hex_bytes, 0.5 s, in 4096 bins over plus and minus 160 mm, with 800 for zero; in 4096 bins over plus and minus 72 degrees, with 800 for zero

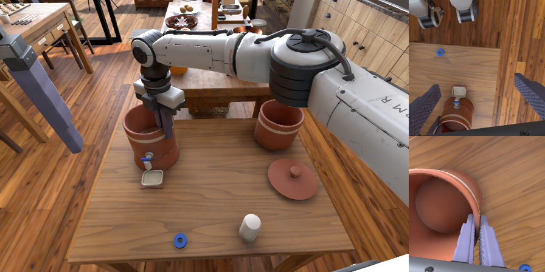R -115 440 421, -1 100 0, 84 1 -54, 8. L -239 196 156, 0 100 0, -97 0 -26, 128. Base. Head -15 47. Camera 588, 0 73 68, 100 0 0

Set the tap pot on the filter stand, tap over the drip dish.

7F87FA82A7D8805801D04800800800800800800000800800800800800
